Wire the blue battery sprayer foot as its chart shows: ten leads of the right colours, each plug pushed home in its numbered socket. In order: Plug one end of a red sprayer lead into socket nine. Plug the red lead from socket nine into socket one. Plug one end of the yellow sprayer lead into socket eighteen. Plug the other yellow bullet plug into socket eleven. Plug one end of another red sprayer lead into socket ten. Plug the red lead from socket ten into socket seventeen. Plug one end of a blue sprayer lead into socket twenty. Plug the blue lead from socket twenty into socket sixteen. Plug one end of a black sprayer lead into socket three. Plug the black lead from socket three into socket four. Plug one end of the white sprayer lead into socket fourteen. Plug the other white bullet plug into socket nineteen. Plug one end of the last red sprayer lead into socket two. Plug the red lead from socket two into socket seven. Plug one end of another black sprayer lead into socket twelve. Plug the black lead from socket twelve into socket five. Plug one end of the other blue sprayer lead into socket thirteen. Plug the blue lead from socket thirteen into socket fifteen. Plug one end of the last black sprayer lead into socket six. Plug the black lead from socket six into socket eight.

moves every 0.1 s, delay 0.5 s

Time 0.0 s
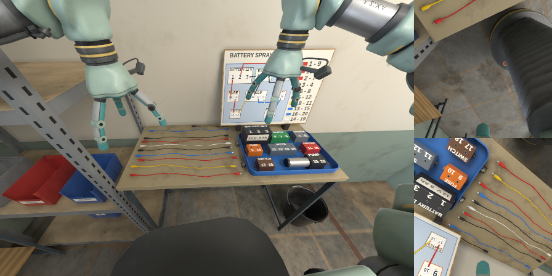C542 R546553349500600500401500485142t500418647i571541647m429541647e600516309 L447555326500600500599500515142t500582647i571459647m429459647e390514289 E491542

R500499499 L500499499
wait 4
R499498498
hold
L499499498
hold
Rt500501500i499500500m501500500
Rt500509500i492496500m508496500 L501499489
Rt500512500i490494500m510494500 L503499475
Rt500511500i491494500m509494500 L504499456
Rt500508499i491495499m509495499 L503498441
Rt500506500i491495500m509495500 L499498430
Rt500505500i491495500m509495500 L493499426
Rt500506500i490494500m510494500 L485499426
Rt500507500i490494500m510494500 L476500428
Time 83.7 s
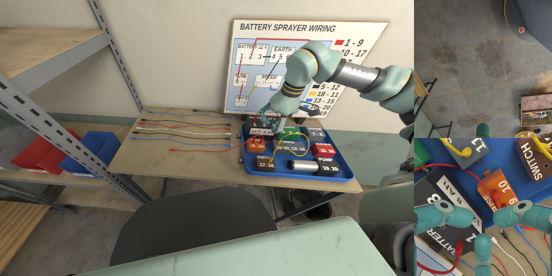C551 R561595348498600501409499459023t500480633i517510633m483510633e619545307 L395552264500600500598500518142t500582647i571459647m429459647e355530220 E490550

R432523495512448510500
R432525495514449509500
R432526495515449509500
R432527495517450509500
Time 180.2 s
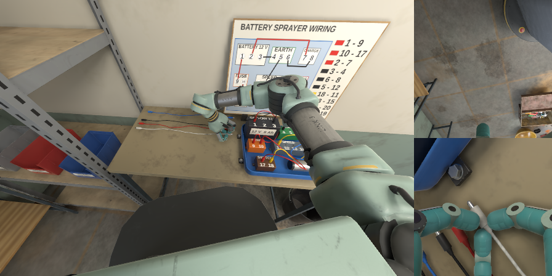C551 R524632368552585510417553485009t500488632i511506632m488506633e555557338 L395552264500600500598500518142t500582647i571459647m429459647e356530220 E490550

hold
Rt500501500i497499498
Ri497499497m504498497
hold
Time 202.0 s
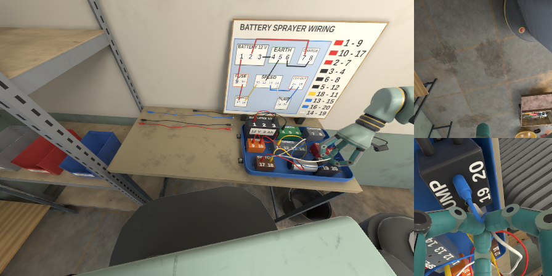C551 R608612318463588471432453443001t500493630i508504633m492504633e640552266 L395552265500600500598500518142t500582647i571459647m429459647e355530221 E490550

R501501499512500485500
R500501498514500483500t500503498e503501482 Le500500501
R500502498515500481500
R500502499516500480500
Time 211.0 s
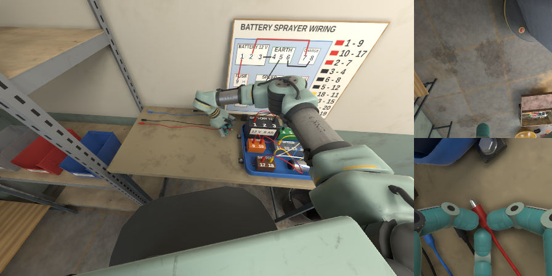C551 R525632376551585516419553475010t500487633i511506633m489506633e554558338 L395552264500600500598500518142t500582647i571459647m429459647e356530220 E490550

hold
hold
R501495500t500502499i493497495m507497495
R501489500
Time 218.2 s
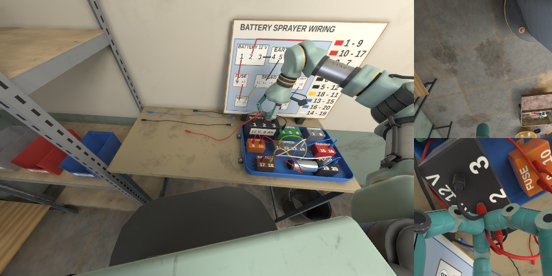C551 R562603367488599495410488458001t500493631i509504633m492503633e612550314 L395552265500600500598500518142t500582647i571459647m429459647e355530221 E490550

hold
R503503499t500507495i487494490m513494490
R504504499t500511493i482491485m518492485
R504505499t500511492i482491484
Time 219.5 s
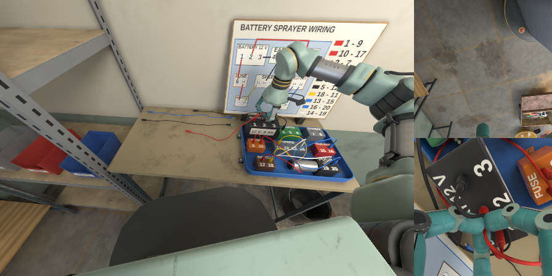C551 R562603367500600500410500457001t500493631i509504633m492503632e611548316 L395552265500600500598500518142t500582647i571459647m429459647e355530221 E490550

R502503499t500509493i484492486m516492486
R500499499t500501497i493497493m507497493
R500498499t500492502i503503499m496504499
R500497499t500488502i508506500m492506500
R500495499t500487503i509507501m491507501
R500492498t500494501m491506502
R503481500i503501501m494505502
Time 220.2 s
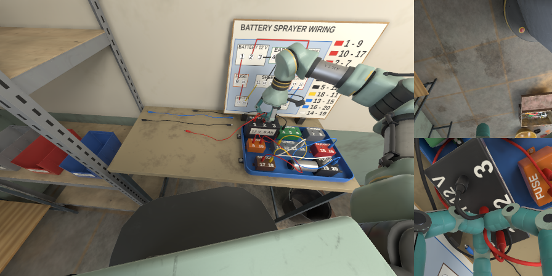C551 R562604368500600500410500457001t500493631i509504633m492503632e611548316 L395552265500600500598500518142t500582647i571459647m429459647e356530221 E490550

R507469502m496504501
R514454507i499499500m498503501
R516446509500498501500m501499500
R500448507502487503500m503498500
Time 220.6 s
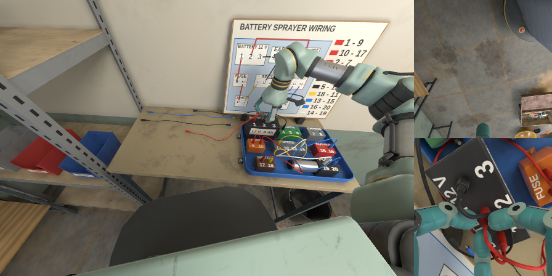C551 R562604367500600500410500457017t500482633i514508632m486507631e610548315 L395552264500600500598500518142t500582647i571459647m429459647e355530220 E490550

R477457504503474506500
R454473501505462507500m502498500
R441486501506455508500
R436496500508452509500e477498517
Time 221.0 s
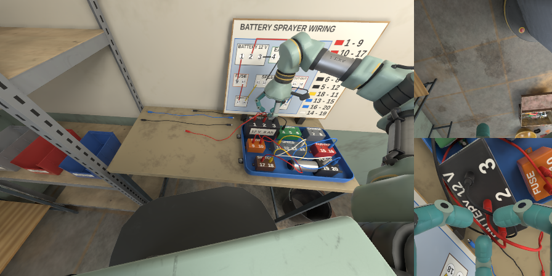C551 R563596368500600500410500457025t500481633i517510633m480512633e610544315 L395552264500600500598500518142t500582647i571459647m429459647e355530220 E490550

R435502500509451509500e477503517
R436510500511451509500
R438518499512452509500
R441526499514452508500
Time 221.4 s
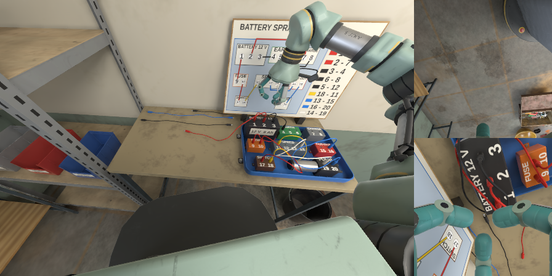C551 R560582370495600502420497440023t500481633i517509633m483510633e607536316 L395552264500600500598500518142t500582647i571459647m429459647e355530220 E490550

R443531499515452508500
R445534500517453507500
R445536500518453507500
R445536500520454506500
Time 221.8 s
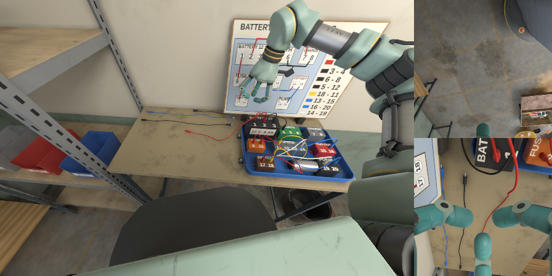C551 R539582371484599505462499408022t500481633i517509633m483509633e600536321 L395552264500600500598500518142t500582647i571459647m429459647e355530220 E490550

R446537499521454506500
R445536499523455506500
R446536499523456505500
R448536500524458505500
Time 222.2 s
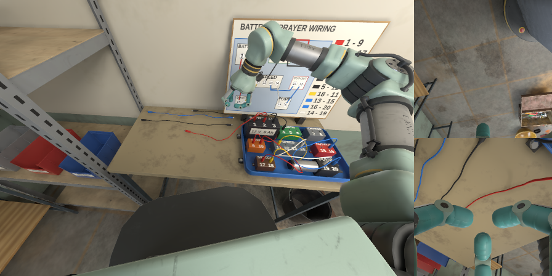C551 R520591371473596509513513402022t500481633i516509633m483509633e594543326 L395552264500600500598500518142t500582647i571459647m429459647e355530220 E490550

R451536500524461504500
R459533500519471503500
R469528499512482502500
R482518499
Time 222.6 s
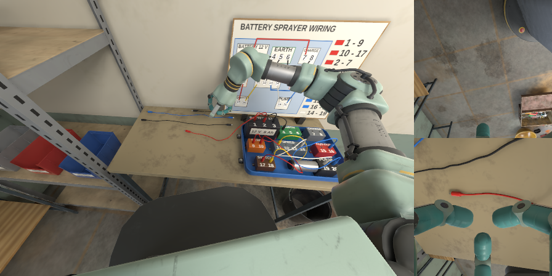C551 R502603371461591512557534425022t500481633i516509633m483509633e587553330 L395552264500600500598500518142t500582647i571459647m429459647e355530220 E490550

R492510499
hold
R501500499
hold
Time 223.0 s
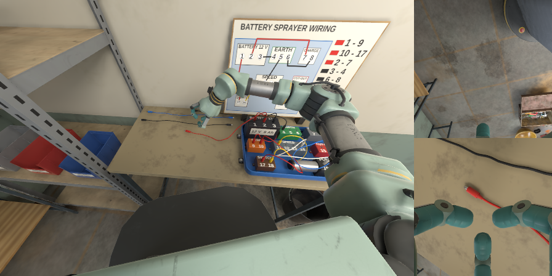C551 R486614371451586515579551466022t500481633i516509633m483509633e579562333 L395552264500600500598500518142t500582647i571459647m429459647e355530220 E490550

hold
hold
hold
R502498500
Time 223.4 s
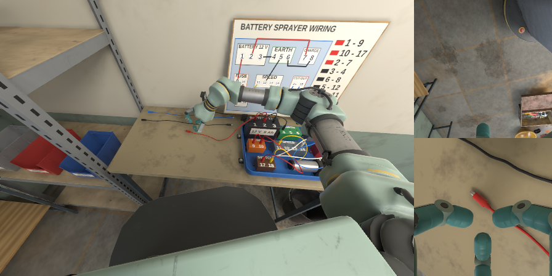C551 R481619372450585516581553474022t500481633i516509633m483509633e575565333 L395552264500600500598500518142t500582647i571459647m429459647e355530220 E490550

hold
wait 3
R493509499
R485518498
R481525498
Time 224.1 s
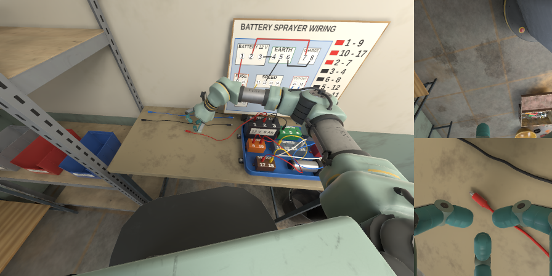C551 R481619372450585516581553474022t500481633i516509633m483509633e575565333 L395552264500600500598500518142t500582647i571459647m429459647e355530220 E490550

R482524499
R488521499
R493517499
R497514499
R499512499
R500508499
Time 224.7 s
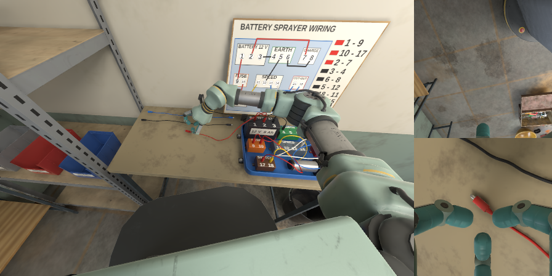C551 R478623372450585516581553474022t500481633i516509633m483509633e572568334 L395552264500600500598500518142t500582647i571459647m429459647e355530220 E490550

hold
hold
Rt500504500i497498500m504498500
Rt500505500i496498500m505498500
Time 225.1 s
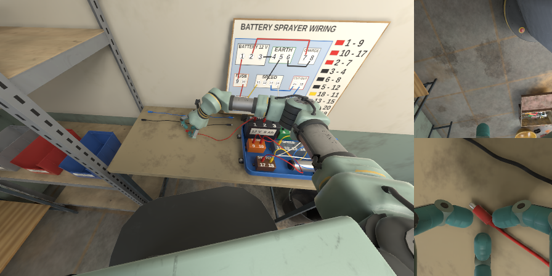C551 R475630372450585516581553474022t500481633i516509633m483509633e569572334 L395552264500600500598500518142t500582647i571459647m429459647e356530220 E490550

Ri496498500
Rt500504500i496498500m505498500
Rt500504500i496498500m505498500
Rt500504500i496498500m505498500
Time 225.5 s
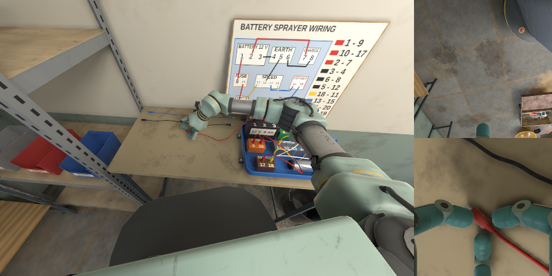C551 R474632372450585516581553474022t500481633i516509632m483509633e568573334 L395552264500600500598500518142t500582647i571459647m429459647e355530220 E490550

Rt500499500i496498500m500499500
Rt500501499i498499499m502498498
Rt500502498i495498496m505497496
Ri497499497m504499497
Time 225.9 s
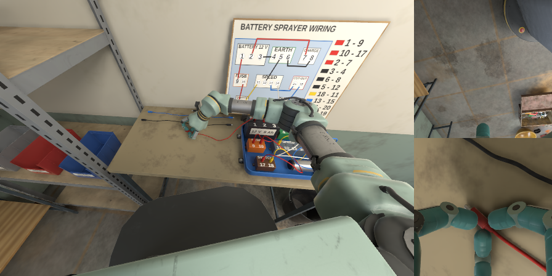C551 R474632372450585516581553474013t500485633i513507632m488507633e568573334 L395552264500600500598500518142t500582647i571459647m429459647e355530220 E490550

Rm505498497
Ri496498497
Rt500501500
hold
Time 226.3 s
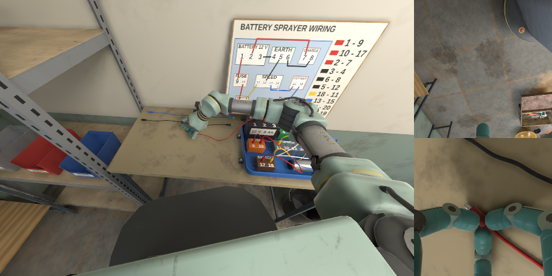C551 R474632372450585516581553474008t500487633i510505633m490505633e568573334 L395552264500600500598500518142t500582647i571459647m429459647e355530220 E490550

Rm505499497
hold
Ri496498497
R501496499i495498496
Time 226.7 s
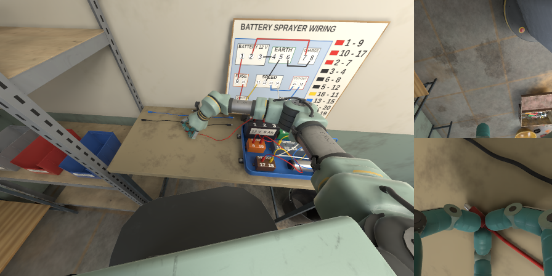C551 R474632372450585516581553474007t500489631i511505633m490505633e568573334 L395552264500600500598500518142t500582647i571459647m429459647e355530220 E490550

R501492499t500502500i494498496m506498496
R502485499t500501500i495498496m505499497
R503479499
R505473498t500502499i496498498m504498497
